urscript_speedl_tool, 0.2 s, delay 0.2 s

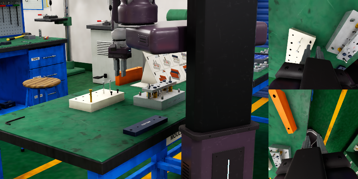R 491 308 1796, -1 100 1, 96 1 -27, 26. L -70 360 1722, 0 100 0, 90 0 -44, 22. Base. Camera 487, 0 25 97, 100 2 0

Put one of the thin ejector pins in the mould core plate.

speedl(in_tool([0.000, 0.000, 0.000, 0.00, 0.00, 0.00]), a=5) # right
rq_move(185) # right
speedl(in_tool([0.000, -0.062, 0.000, 0.00, 0.00, 0.00]), a=5) # left
rq_move(196) # left
set_base([0.000, 0.000, 0.00])
